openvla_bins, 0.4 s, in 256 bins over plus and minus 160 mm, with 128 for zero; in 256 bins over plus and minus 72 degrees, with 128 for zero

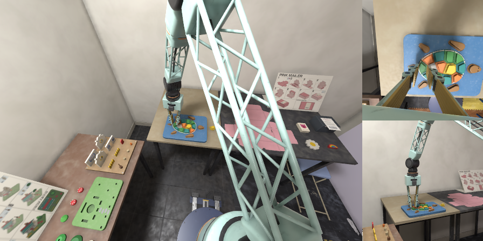R -50 5 995, 0 65 76, 97 18 -15, 28. Base. Camera 1582, 0 -65 -76

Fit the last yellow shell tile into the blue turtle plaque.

157 125 122 128 123 123 58 128 128 128
